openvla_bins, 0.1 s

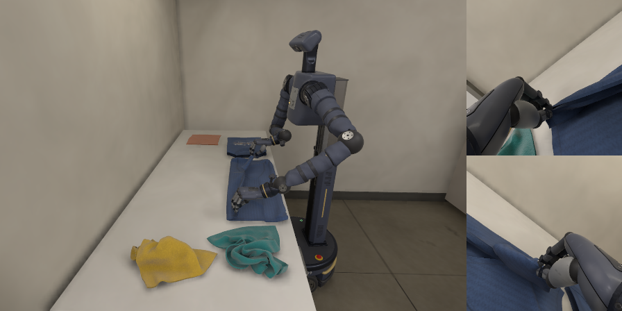R 118 -2 1561, -49 80 35, -87 -46 -15, 0, tips 15 39 124, 21 51 126, 5 48 126, -12 47 122, -27 49 109. L 14 222 1124, -49 80 34, 87 46 15, 0, tips 16 -43 124, 22 -55 127, 4 -48 125, -13 -47 122, -27 -49 109. Base. Camera 1487, 0 -93 -38

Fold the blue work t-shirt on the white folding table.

131 133 130 128 127 130 0 128 128 128 128 128 128 128 128 128 128 128 128 128 128 128 129 130 129 128 127 130 0 128 128 128 128 128 128 128 128 128 128 128 128 128 128 128 128 128 128
